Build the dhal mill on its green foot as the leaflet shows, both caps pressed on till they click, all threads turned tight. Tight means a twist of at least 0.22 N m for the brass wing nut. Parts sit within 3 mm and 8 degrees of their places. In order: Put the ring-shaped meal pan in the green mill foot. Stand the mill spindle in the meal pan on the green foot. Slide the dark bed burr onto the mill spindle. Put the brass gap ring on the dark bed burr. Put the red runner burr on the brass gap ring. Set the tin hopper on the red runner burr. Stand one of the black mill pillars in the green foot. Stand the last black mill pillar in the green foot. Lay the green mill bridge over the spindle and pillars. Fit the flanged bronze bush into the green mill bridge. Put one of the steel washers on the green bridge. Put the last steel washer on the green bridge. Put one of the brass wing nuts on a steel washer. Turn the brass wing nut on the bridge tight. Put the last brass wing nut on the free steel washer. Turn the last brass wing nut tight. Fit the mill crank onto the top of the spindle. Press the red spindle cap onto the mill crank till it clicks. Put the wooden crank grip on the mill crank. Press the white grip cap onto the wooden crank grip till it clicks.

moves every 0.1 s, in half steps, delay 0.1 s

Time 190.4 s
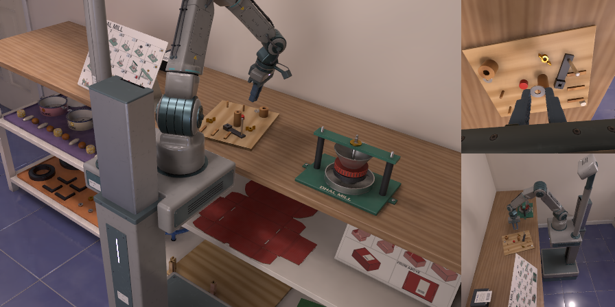C533 R529700654477597513452500412021e485588610

R578482424
R578482424
R578480424500498500500e534504489
R576480423
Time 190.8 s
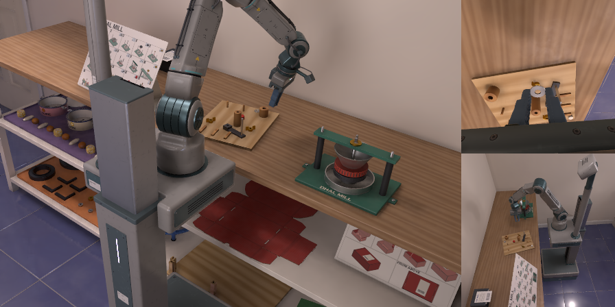C533 R546695637477597513453500412021e493587605

R576480423
R578482421
R578482421
R576480423
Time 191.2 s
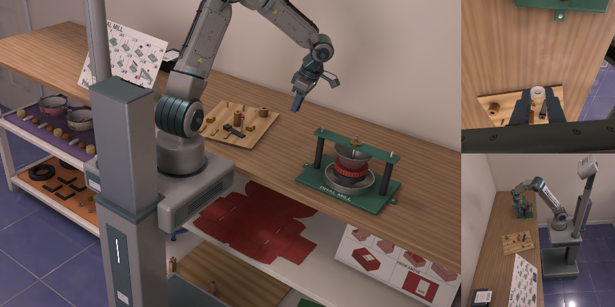C533 R563691621477596513453501412021e502588602

R576480423497498500500
R578480424
R578482424
R576482423
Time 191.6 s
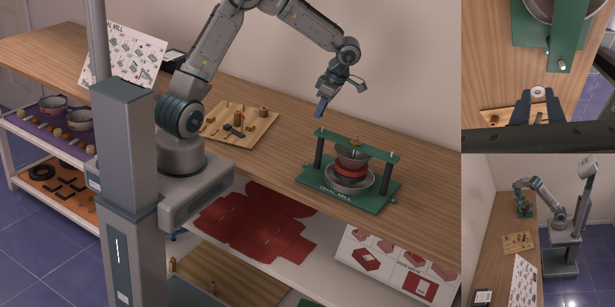C533 R580687604477597511454499411021e513592599

R576480423e560532481
R576480423e563536478
R576482423500498500500e566538471
R578482421e567540464
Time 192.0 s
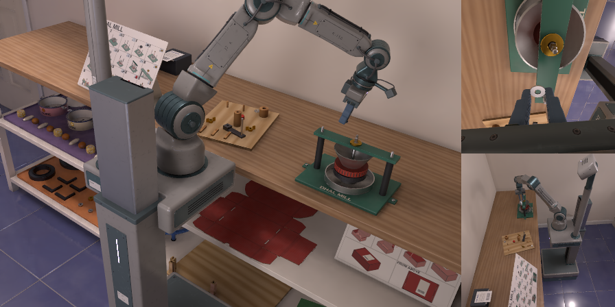C533 R597683587477597511454499411021e526598595

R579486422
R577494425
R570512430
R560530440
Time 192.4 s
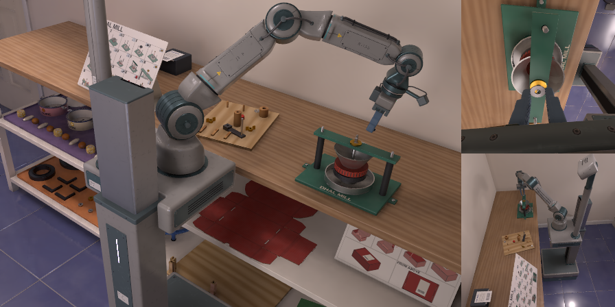C533 R613680571476597511455499411021e541608585

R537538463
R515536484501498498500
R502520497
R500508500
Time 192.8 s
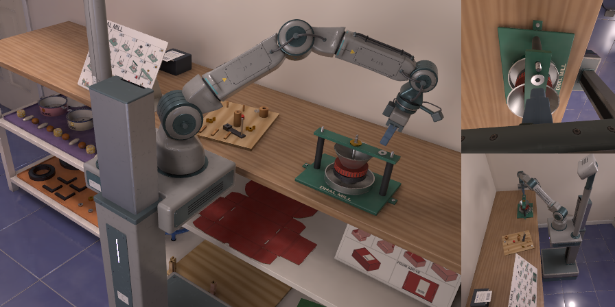C533 R620688564477596512456500410000e550617579

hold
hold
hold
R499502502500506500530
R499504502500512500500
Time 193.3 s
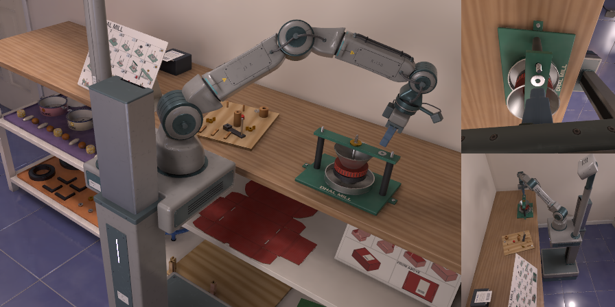C533 R620688564477597512456500410000e550617579

R496504502500518500500
R495504503500520500500
R496504505500516500500
R498504503500512500500
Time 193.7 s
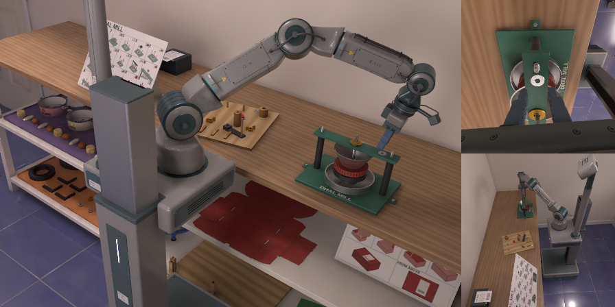C533 R619689565478597514446500416030e549617579

hold
hold
hold
R501516498
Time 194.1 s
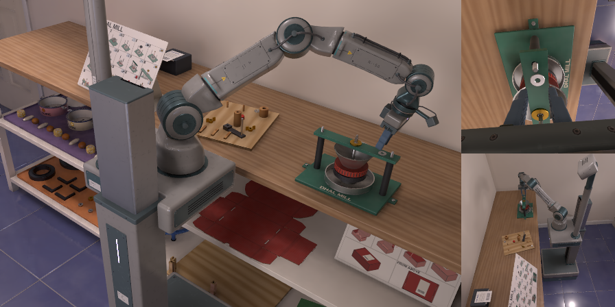C533 R619690565479597516441500419030e549616580

R501530498
R501530498
R500520500
hold
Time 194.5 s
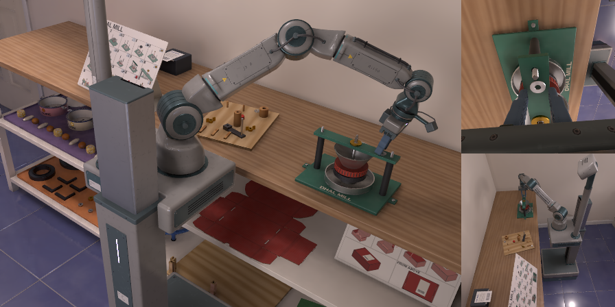C533 R620694565479596516441500419030e550618580

hold
hold
R500500500499500502497
hold
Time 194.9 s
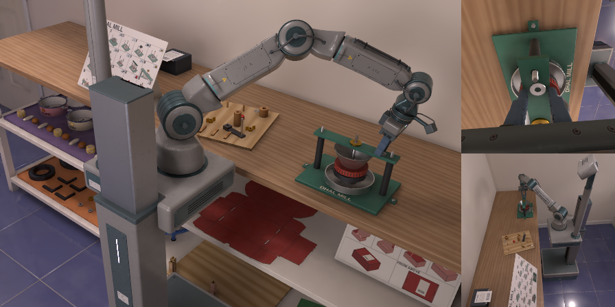C533 R619695565479597516441500419029e550618580

R500500500500500500497
hold
R500500500500500500497
hold
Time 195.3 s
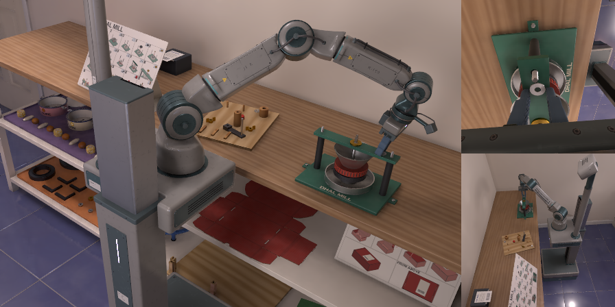C533 R619695565479597516441500419022e550618580

R500500500500500500497
hold
R499500502500500500497
R499500502500500500497
R500500500
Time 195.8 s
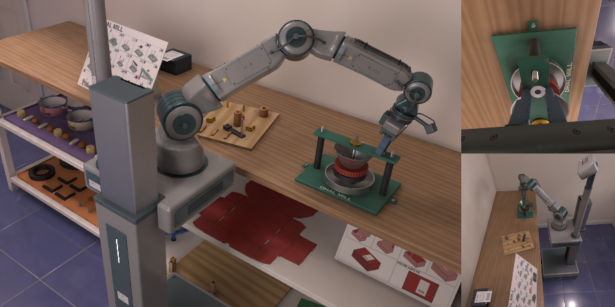C533 R619695565479597516441500419022e550618580

R500500500500500500497
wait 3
R500500500500500500509
hold
hold
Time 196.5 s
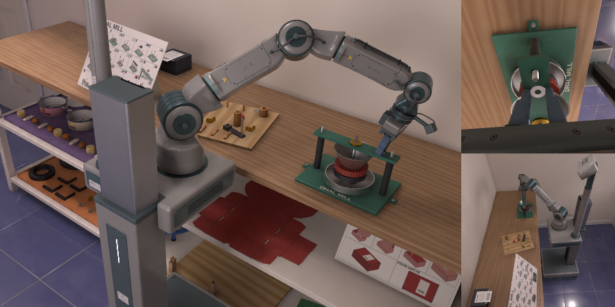C533 R619695565479597516441500419030e550618580

hold
R500498500498500499500
R501496498497500495500
R501494498493500489500
R500496500487500484500
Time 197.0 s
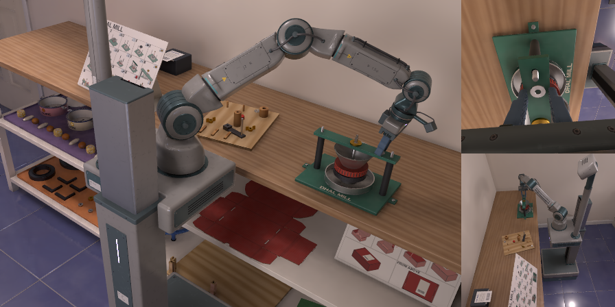C533 R620694565482597514441500419031e549617580

R502498501485500480500
R503496500485500480500
R501496498486500482500
R501498498490500487500
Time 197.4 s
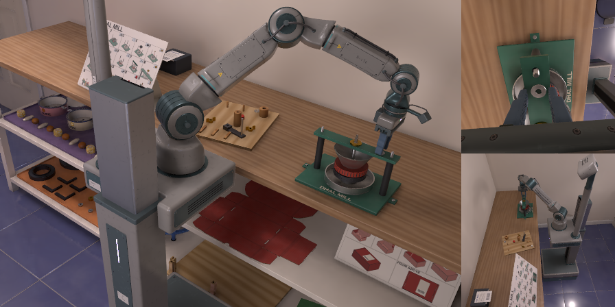C533 R620694565495600504441500419031e543611586

R500500500493500492500
hold
hold
R500504500
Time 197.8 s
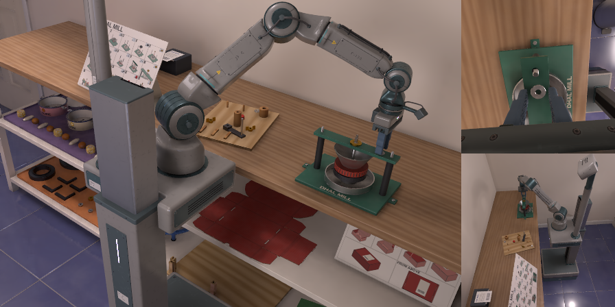C533 R620694564500600500441500419031e540609589

R500508500
R500512500
R499510502
R499506502
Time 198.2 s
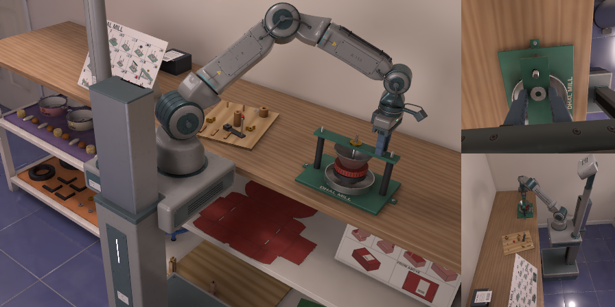C533 R620696564500600500441500419031e540610589

hold
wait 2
R499500502500500500497
hold
R500502500500500500497
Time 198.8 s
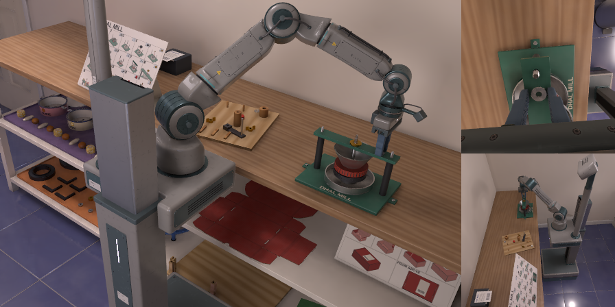C533 R620696565500600500441500419028e540609590

hold
R500500500500500500497
hold
R498500499500500500497
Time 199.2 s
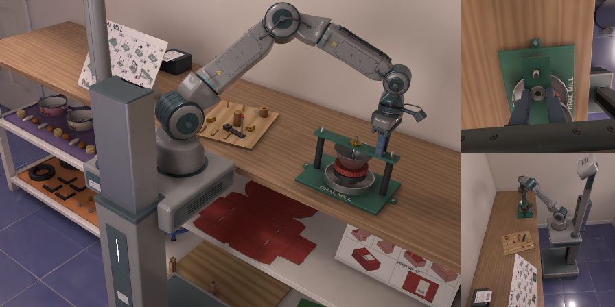C533 R620696565500600500441500419022e540609590

hold
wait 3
R502498501
R502484501
R503468500
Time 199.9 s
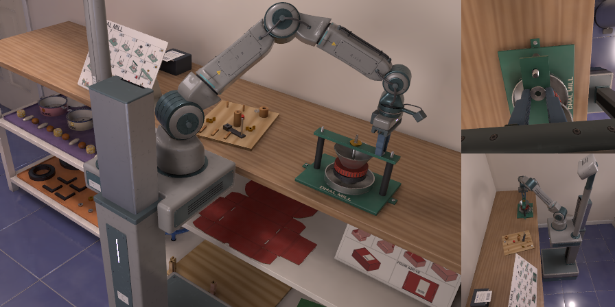C533 R620695565500600500441500419022e540609589

R507466498
R511474496
R510486497
hold
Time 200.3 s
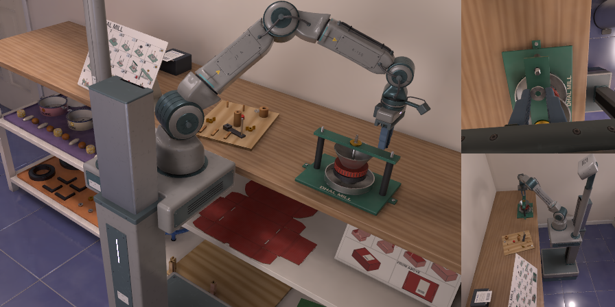C533 R621689564500600500441500419022e540608588

hold
hold
R509502492
R516506482
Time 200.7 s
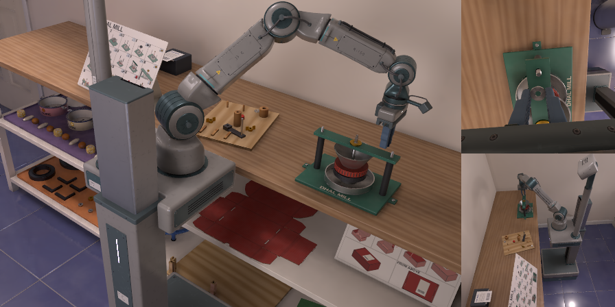C533 R622689564500600500441500419022e540608588

R522508479
R518506484
R511502489e512514497
R505504494
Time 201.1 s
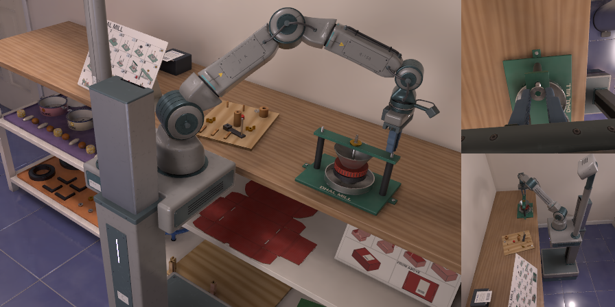C533 R626690560500600500441500419022e544612585

R504508498
R501512498
R500508500
hold
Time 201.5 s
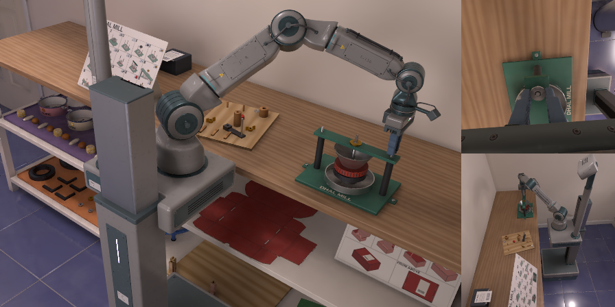C533 R627692560500600500441500419022e545613586

hold
hold
R500510500
R500520500
R500520500
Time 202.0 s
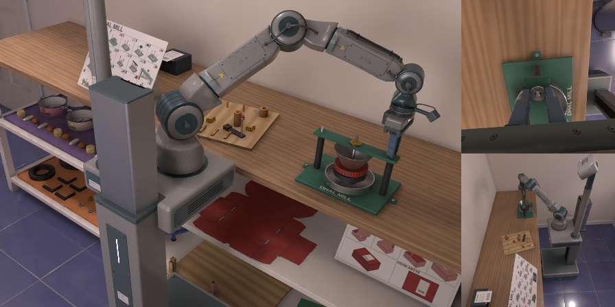C533 R627693560500600500441500419022e545614586

R498514499
R498508499
hold
hold
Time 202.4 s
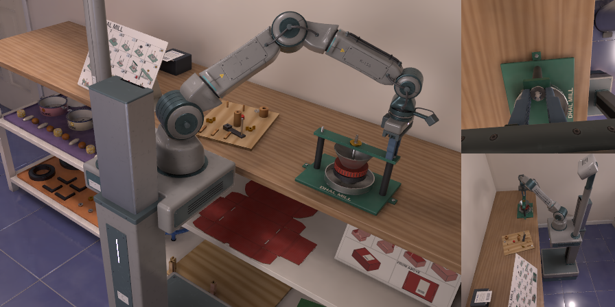C533 R627696560501600500441500419022e546614586

R500502500
R500500500499500502512
hold
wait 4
R499480502
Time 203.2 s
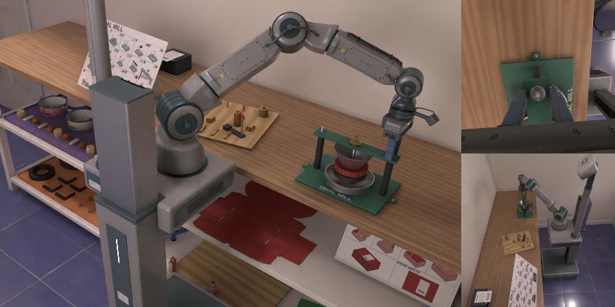C533 R627696560500600500441500419034e546615586

R498458503
R490434515501496498500
R477426533500494500500
R460444557500494500500
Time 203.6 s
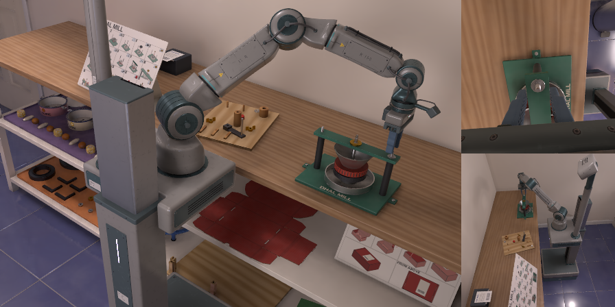C533 R626688561500600500442500419034e543611586

R447472578500494500500
R442500587500494500500
R440516585500494500500e444474548
R442526584
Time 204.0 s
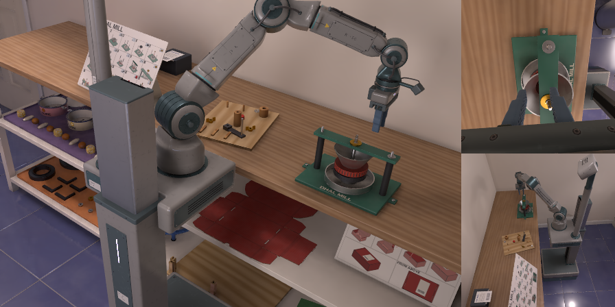C533 R615680576501600500445500416034e531602593

R440526585500496500500
R439528584499494502500
R440528585
R442528584502496501500
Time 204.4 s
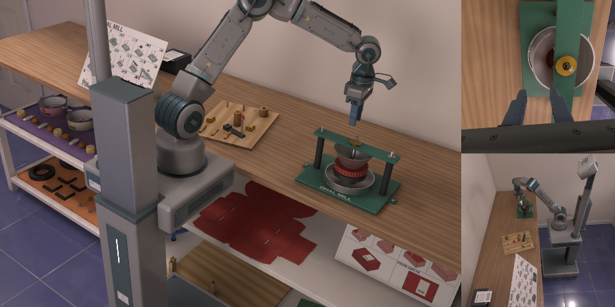C533 R602686594500600500449500414034e520598602

R442528584502494501500
R442526584500494500500
R442528587500494500500
R440528585e459502536
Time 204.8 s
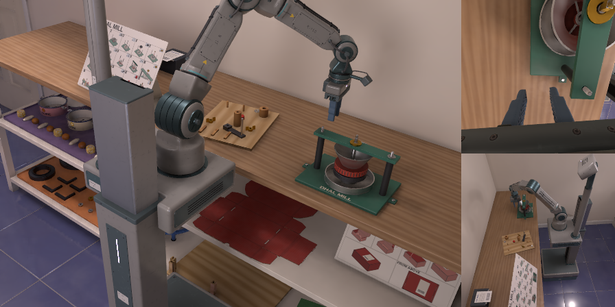C533 R590692612500600500452500412034e511596608

R442528584500496500500
R440528585500494500500
R440528585500494500500
R442528584500496500500
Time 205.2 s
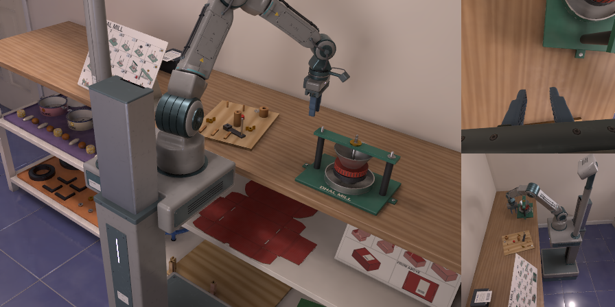C533 R577698630500600500455500411034e502596615

R443528585500496500500
R442528587502494501500
R440528585
R442526584501496498500
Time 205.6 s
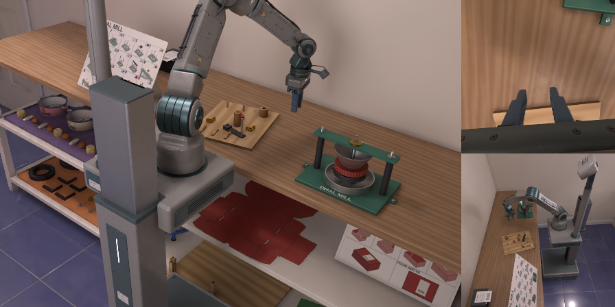C533 R564705649500600500458500409034e495599622

R442528584500494500504e463526537
R442528584500494500500
R442530584500496500500
R442528584502496501500
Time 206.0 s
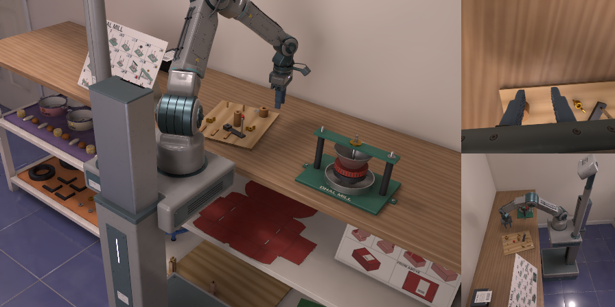C533 R551711667500600499462500408038e488605629

R442530584502496501500
R447536578501496498500
R454538568501496498500
R468534546500496500500
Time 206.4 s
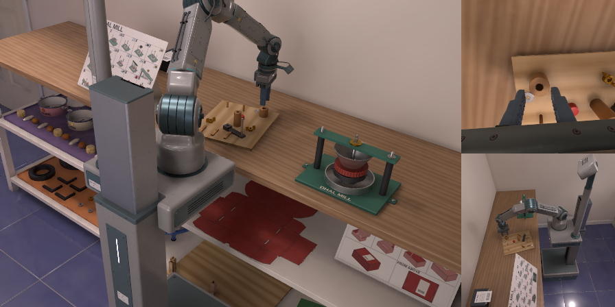C533 R539717684500600500464500407038e482612637

R484530523500496500500
R494518508
R498506503
hold
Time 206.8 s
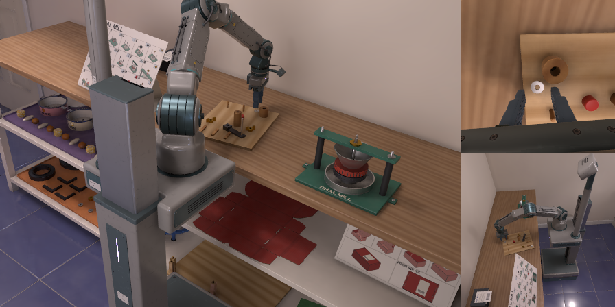C533 R534724691500600499466500406038e480617640

hold
R501512498
R500524500
R500528500
